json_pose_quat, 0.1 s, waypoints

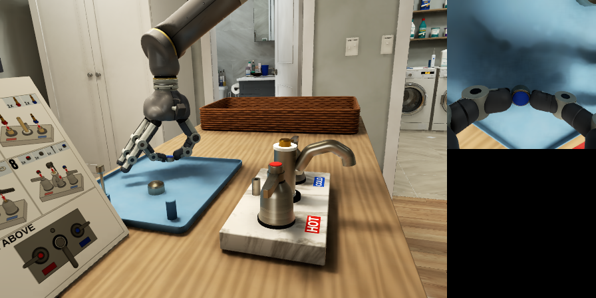R 790 -85 876, 3 4 -100, 61 79 5, 17, tips 0 -22 157, 30 115 165, 0 19 160, -30 114 166. Base. Camera 327 537 1117, 43 -86 -28, -90 -43 -5
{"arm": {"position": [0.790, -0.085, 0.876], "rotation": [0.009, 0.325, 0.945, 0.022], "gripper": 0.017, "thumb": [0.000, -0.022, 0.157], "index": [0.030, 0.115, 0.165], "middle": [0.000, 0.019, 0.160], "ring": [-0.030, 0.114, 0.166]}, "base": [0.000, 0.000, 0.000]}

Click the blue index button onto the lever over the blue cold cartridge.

{"arm": {"position": [0.791, -0.086, 0.882], "rotation": [0.007, 0.327, 0.945, 0.022], "gripper": 0.003, "thumb": [0.000, -0.020, 0.157], "index": [0.030, 0.117, 0.164], "middle": [0.000, 0.016, 0.159], "ring": [-0.030, 0.112, 0.166]}}
